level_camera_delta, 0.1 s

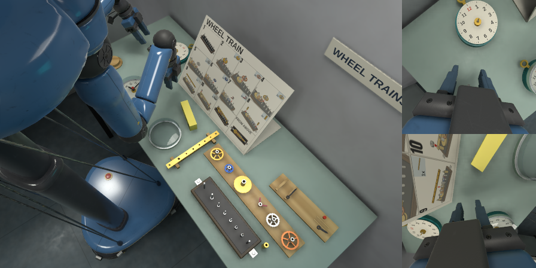R -131 872 710, 0 100 1, -48 1 -88, 30. L -272 871 979, 40 91 -8, -19 0 -98, 50. Base. Camera 955, -1 88 47, 100 1 0

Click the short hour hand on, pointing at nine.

R500500489500500500500 L500500500 B500500500
